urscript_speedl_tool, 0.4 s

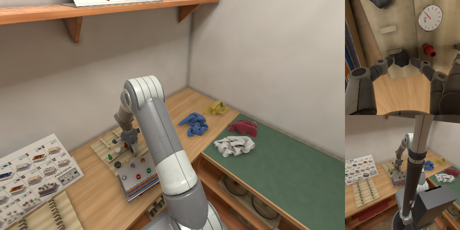R -259 802 583, -1 100 2, -55 -2 83, 42, tips 0 -35 176, 30 122 160, 0 31 178, -30 125 157. Base. Head -35 41. Camera 1719, 0 66 75, 100 0 0

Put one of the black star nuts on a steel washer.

speedl(in_tool([0.000, -0.002, 0.021, -0.01, 0.02, 0.00]), a=5)
rq_move(185)
set_thumb([0.000, 0.000, 0.000])
set_index([0.000, 0.004, -0.004])
set_middle([0.000, 0.000, 0.000])
set_ring([0.000, 0.000, 0.000])
set_base([0.000, 0.000, 0.000])
set_head([0.00, 0.00])
